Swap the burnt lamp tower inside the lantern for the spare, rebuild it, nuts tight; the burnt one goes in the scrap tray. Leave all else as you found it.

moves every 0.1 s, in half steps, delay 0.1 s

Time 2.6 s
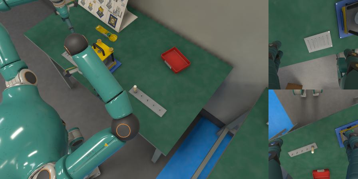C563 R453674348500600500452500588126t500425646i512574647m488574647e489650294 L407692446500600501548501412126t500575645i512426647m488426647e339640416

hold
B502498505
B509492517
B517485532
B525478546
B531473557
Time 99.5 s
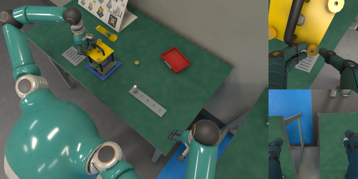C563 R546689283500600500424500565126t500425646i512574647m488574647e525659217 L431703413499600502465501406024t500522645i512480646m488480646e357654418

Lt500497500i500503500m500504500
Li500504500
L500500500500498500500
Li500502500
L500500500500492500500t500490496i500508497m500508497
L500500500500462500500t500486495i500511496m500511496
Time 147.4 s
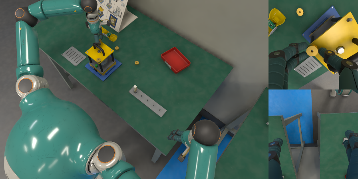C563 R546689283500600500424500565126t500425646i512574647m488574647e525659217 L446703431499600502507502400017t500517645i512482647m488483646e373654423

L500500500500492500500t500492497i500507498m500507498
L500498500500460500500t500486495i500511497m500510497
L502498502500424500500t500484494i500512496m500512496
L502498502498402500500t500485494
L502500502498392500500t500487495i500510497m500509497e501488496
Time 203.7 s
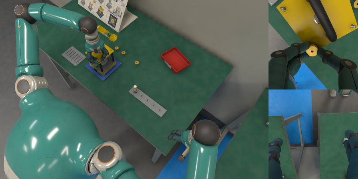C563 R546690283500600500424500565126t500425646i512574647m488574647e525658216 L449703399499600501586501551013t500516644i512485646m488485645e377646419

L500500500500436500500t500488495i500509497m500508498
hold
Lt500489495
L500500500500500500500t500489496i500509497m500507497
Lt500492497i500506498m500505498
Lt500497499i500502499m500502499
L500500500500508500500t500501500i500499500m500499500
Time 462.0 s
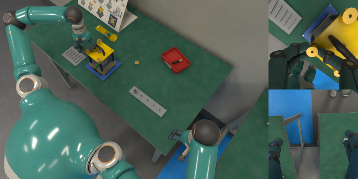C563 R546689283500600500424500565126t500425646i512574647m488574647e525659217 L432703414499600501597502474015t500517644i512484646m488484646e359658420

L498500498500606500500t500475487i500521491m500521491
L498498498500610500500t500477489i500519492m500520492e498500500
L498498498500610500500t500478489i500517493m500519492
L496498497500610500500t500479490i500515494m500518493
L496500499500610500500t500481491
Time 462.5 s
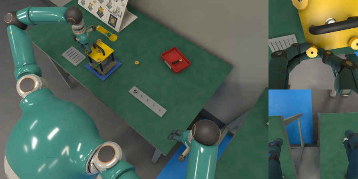C563 R546689283500600500424500565126t500425646i512574647m488574647e525659217 L432703413499600501539502408014t500516644i512486645m488484646e359659421

L496500499500610500500i500514494m500517493e496502499
L496498501500602500500t500482492m500516494
L498500502500564500500i500514495
hold
Lt500483492i500513495
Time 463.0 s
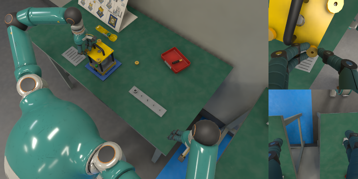C563 R546689283500600500424500565126t500425646i512574647m488574647e525659217 L431703413499600502460501408014t500516644i512485646m488484646e359660421

Lt500483493m500515495
Lt500487495i500510496m500511496
Lt500496499i500503499m500504499
L500500502500492500500t500501500i500499500m500499500
L500500502500460500500t500502500i500498500m500498500
L500500500500424500500i500498500m500498500
L502500500500402500500
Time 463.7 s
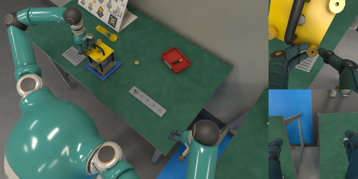C563 R546689283500600500424500565126t500425646i512574647m488574647e525659217 L431703414499600502480501402019t500519645i512484646m488482646e359660421

L504500501500394500500e500492498
L502500500500390500500
L502500500500388500500
L502500502500390500500
L502500502500390500500t500499500i500498500e497490495
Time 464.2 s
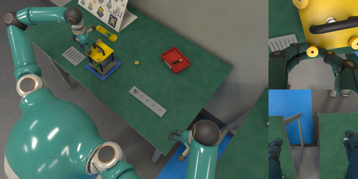C563 R546689283500600500424500565126t500425646i512574647m488574647e525659217 L431703414498600501573502431020t500519645i512483646m488481646e359659421

L500500500500390498500t500499500m500499500
L500498500500398500500t500500499
L500500502500436500500t500501500
Li500499500
L500500500t500502501
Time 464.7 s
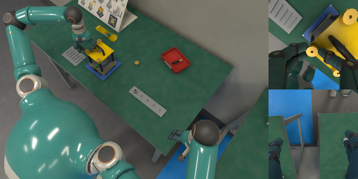C563 R546689283500600500424500565126t500425646i512574647m488574647e525659217 L432703414499600501600501504021t500519644i512481646m488480646e358657420

L500500498500500500500m500499500
Lt500502501
hold
Lt500497500i500503500m500504500
Lt500496499i500502500m500503499
Lt500487495i500509497m500510497
L500498500500502500500t500498500i500502500m500502500
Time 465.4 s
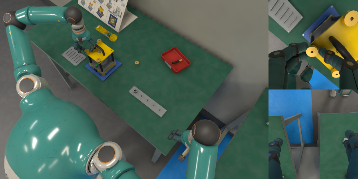C563 R546689283500600500424500565126t500425646i512574647m488574647e525659217 L432703414499600501600501505017t500517644i512482646m488483646e358657420

L500498500500508500500t500489496i500509497m500510497
L500498500500540500500t500479490i500516494m500517493
L500500498500576500500t500476488i500518493m500519492
L500500498500598500500t500479490i500516494m500517493e500498500
L498498498500608500500t500482492i500514495m500515494
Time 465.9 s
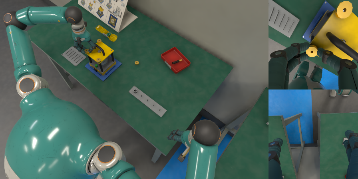C563 R546689283500600500424500565126t500425646i512574647m488574647e525659217 L432703414499600501594501466012t500515644i512485645m488485646e359658420

L498498500500610500500t500484493i500512496m500514495
L498500500500608500500t500485494i500511496m500513496
L498500500500610500500t500486494i500510496m500511496
L498500500500610500500t500488495i500508497m500510496e498502500
L498500502500610500500t500489496i500507498m500509497
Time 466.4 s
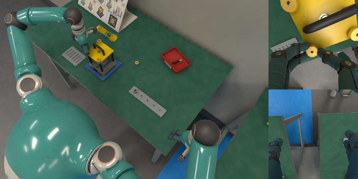C563 R546689283500600500424500565126t500425646i512574647m488574647e525659217 L431703413499600501519502402013t500515644i512485646m488485646e359659421

L498498502500604500500t500490496i500506498m500508497
L500500502500564500500t500491496i500505498m500507497
L500500500500522500500t500492497m500506498
Lt500492497i500504499m500505498
L500500500500500500500
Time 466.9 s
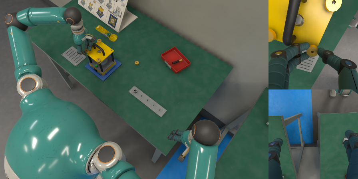C563 R546689283500600500424500565126t500425646i512574647m488574647e525659217 L431703413499600502460501408014t500516645i512484646m488485646e359660421

Lt500494498i500503499m500504499
Lt500498499i500501499m500502499
L500500500500492500500t500501500i500499500m500499500
L502500500500460500500t500502500i500498500m500498500
L502500500500424500500t500503500i500497500m500498500e500492498
L502500500500402500500t500502500i500498500
L502500500500394500500m500499500
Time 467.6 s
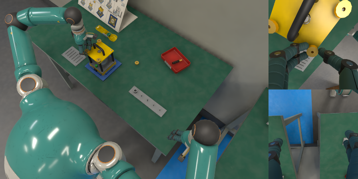C563 R546689283500600500424500565126t500425646i512574647m488574647e525659217 L431703413499600502508502400021t500520645i512482646m488482646e359659421

L502500500500390500500
L502500500500390500500e498494498
L502500502500390500500t500501500i500499500m500499500
L502498502500390500500
L500500502500390500500e495490495
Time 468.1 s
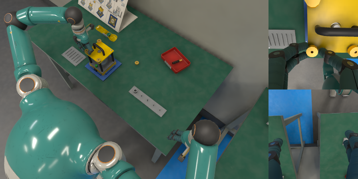C563 R546689283500600500424500565126t500425646i512574647m488574647e525659217 L432703414499600501590502457022t500520645i512481646m488481646e359658421

L500500502500398500500
L500500500500436500500m500499500
L500500500500478500500i500499500
L500500500t500501500
hold
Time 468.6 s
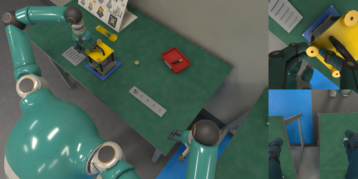C563 R546689283500600500424500565126t500425646i512574647m488574647e525659217 L431703414499600501600501504024t500521645i512480646m488480646e358657420

Lt500497500i500503500m500504500
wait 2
Lt500495498i500504499m500505498
L500500498500508500500t500487495i500510497m500511496
L500500498500540500500t500485494i500511496m500512495
L500500498500576500500t500484493i500511495m500513495
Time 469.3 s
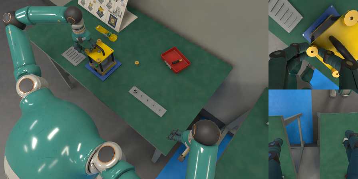C563 R546689283500600500424500565126t500425646i512574647m488574647e525659217 L431703414499600501600501498016t500517644i512484646m488484646e359657420

L500500498500598500500t500486494i500510496m500512496
L500500498500606500500t500485494i500511496m500513496
L498500498500610500500e498500500
L498500498500610500500t500483493i500513496m500515495
L498500500500610500500t500482492i500514495m500516494
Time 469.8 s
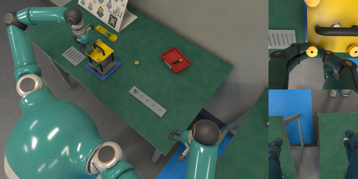C563 R546689283500600500424500565126t500425646i512574647m488574647e525659217 L431703413499600501548502412015t500516644i512484645m488484646e359659421

L498500500500610500500
L498500500500610500500t500483492i500513495e496502499
L498500500500602500500t500484494i500511496m500514495
L498500500500564500500t500485494
L500500500500522500500t500488495i500509497m500511496
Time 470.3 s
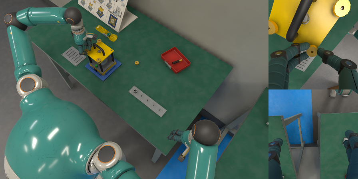C563 R546689283500600500424500565126t500425646i512574647m488574647e525659217 L431703413499600502464501407014t500516644i512485646m488484646e358660421

Lt500492497i500506498m500509497
Li500505498m500508497
L500500500t500494498i500504499m500506498
Lt500498499i500502499m500502499
L500500500500492500500t500501500i500499500m500499500
L500500500500460500500t500502500i500498500m500498500
L502500500500424500500t500502500i500498500m500498500
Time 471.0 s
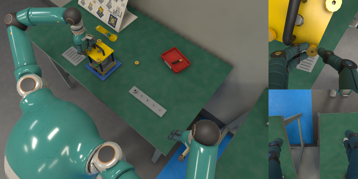C563 R546689283500600500424500565126t500425646i512574647m488574647e525659217 L431703413499600502466502406018t500518645i512484646m488482647e359660421

L502500500500402500500
L502500500500392500500e498492498
L502500500500392500500
L502500500500390500500
L502500502500390500500t500501500i500499500
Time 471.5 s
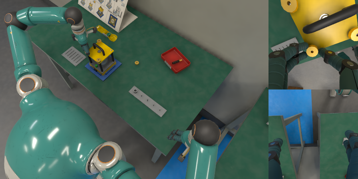C563 R546689283500600500424500565126t500425646i512574647m488574647e525659217 L431703413498600501565502424021t500519645i512482646m488480647e359659421

L502500502500390498500i500498500m500499500e497492495
L500500502500390498500
L500500502498398500500
L500500500498436500500t500501500
L500500500
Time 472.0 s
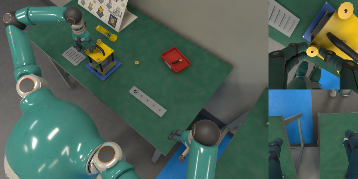C563 R546689283500600500424500565126t500425646i512574647m488574647e525659217 L432703414499600500600501500023t500520645i512480646m488480647e358658420

Li500500501
L500500500500500500500
hold
Lt500497501i500504500m500504500
Lt500496501
L500498500t500499500i500501500m500501500
L500498500500502500500t500494497i500506498m500505498
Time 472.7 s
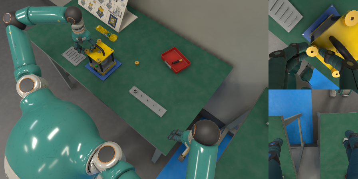C563 R546689283500600500424500565126t500425646i512574647m488574647e525659217 L431703414499600500600501505019t500519646i512482647m488482647e358658420

L502500500500508500500t500492497i500508498m500506498
L500500500502540500500t500494498i500507498
L500500498502576500500t500492497i500509497m500507498e502498500
L500500498500598500500t500490496i500509496m500508497
L500500498500608500500i500509497
